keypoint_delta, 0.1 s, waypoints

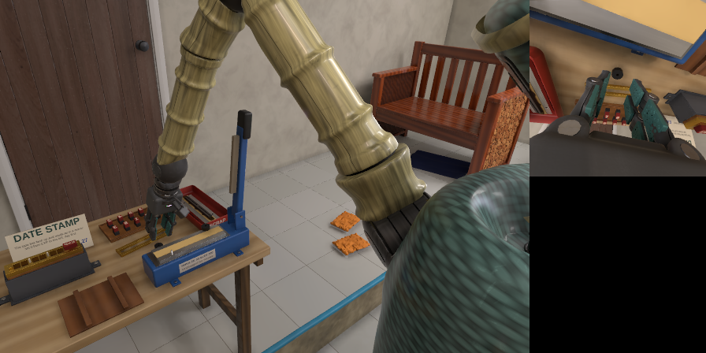R -301 615 863, -29 94 18, -78 -12 -62, 35. Base. Camera 695, 0 46 89, 100 0 0

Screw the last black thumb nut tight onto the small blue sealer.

R488508506518505492517509492 B500500500
